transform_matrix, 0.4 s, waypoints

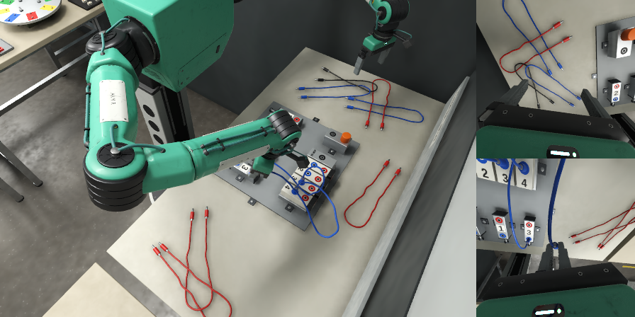R 473 -188 199, -26 -11 -96, 38 -92 0, 11. L 556 431 210, -1 0 -100, -39 -92 1, 110. Base. Camera 725 -598 956, -34 46 -82, 81 59 -1
right matrix: 0.886 0.385 -0.259 0.473 0.368 -0.923 -0.112 -0.188 -0.282 0.004 -0.959 0.199; gripper: 0.011
left matrix: 0.922 -0.386 -0.006 0.556 -0.386 -0.922 -0.004 0.431 -0.005 0.006 -1.000 0.210; gripper: 0.110
base: 0.000 0.000 0.000

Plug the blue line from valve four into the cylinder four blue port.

right matrix: 0.990 -0.068 -0.128 0.417 -0.066 -0.998 0.018 -0.060 -0.129 -0.009 -0.992 0.198; gripper: 0.000
left matrix: 0.923 -0.385 -0.007 0.556 -0.385 -0.923 -0.004 0.431 -0.005 0.007 -1.000 0.210
